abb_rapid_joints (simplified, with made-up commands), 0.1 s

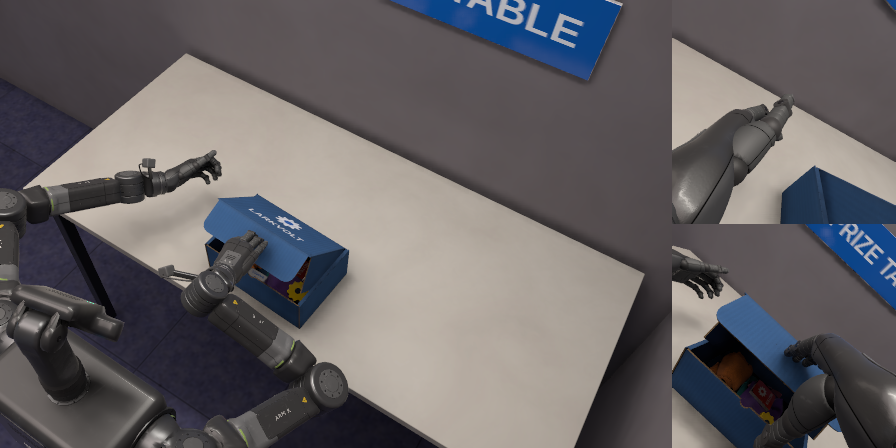R joints 63 17 -60 125 16 -102 60, 459 12 1028, 37 8 -93, 91 20 37, 96, tips 15 -12 123, 21 106 124, 4 106 125, -13 107 122, -28 105 102. L joints 79 54 -98 75 25 9 137, 660 246 949, 32 -88 -34, -94 -35 0, 0, tips 64 -97 78, 23 -81 105, 4 -86 112, -13 -81 107, -32 -73 94. Torso joints 283. Base. Camera -141 -565 2297, 52 29 -81, 54 -84 4
T_ROB_R: MoveAbsJ [63.4,16.7,-60.0,125.1,15.6,-101.6,60.0], v10, fine, tool0;
T_ROB_R: g_MoveTo 96.0;
T_ROB_R: Set_thumb [14.8,-12.4,122.9];
T_ROB_R: Set_index [21.1,105.5,124.3];
T_ROB_R: Set_middle [4.0,106.5,125.1];
T_ROB_R: Set_ring [-13.0,107.0,121.7];
T_ROB_R: Set_little [-28.2,104.5,102.1];
T_ROB_L: MoveAbsJ [79.1,53.8,-98.0,75.4,24.6,9.0,137.4], v10, fine, tool0;
T_ROB_L: g_MoveTo 0.0;
T_ROB_L: Set_thumb [64.4,-96.5,78.4];
T_ROB_L: Set_index [23.2,-81.1,104.9];
T_ROB_L: Set_middle [4.4,-85.6,112.3];
T_ROB_L: Set_ring [-13.2,-81.1,107.2];
T_ROB_L: Set_little [-32.1,-72.7,93.7];
Set_torso [283.3];
Set_base [0.0,0.0,0.0];

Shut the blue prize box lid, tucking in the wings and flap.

T_ROB_R: MoveAbsJ [63.4,16.7,-59.9,125.0,15.7,-101.6,59.9], v10, fine, tool0;
T_ROB_R: g_MoveTo 95.5;
T_ROB_R: Set_thumb [14.9,-11.8,122.5];
T_ROB_R: Set_index [21.1,106.3,123.9];
T_ROB_R: Set_middle [3.7,106.7,125.1];
T_ROB_R: Set_ring [-13.0,107.2,121.7];
T_ROB_R: Set_little [-28.1,104.7,102.2];
T_ROB_L: MoveAbsJ [78.9,53.5,-97.9,74.8,24.4,9.5,137.2], v30, fine, tool0;
T_ROB_L: Set_thumb [64.1,-95.7,79.4];
T_ROB_L: Set_index [23.2,-80.8,104.6];
T_ROB_L: Set_middle [4.3,-84.3,110.9];
T_ROB_L: Set_ring [-13.1,-78.0,105.4];
T_ROB_L: Set_little [-32.2,-69.0,91.2];
Set_base [-0.1,0.0,0.0];
